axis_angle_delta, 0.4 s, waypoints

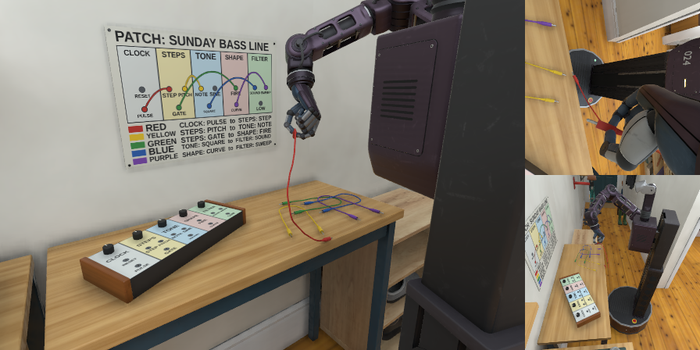R 340 122 267, 2 56 -83, -68 -60 -42, 0, tips 14 29 90, 16 46 91, 6 37 52, -9 36 47, -18 35 43. Base. Camera -307 382 378, 92 -26 -28, -28 -96 -2

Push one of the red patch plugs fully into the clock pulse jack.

position: -1.1 2.5 -2.4; rotation: 0.40 0.56 -0.73 12.2; gripper: 0.0; thumb: 0.2 1.0 -0.5; index: 0.2 -1.0 -0.6; middle: 0.0 0.0 0.0; ring: 0.0 0.0 0.0; little: 0.1 -0.1 0.0
base: 0.0 0.0 0.0
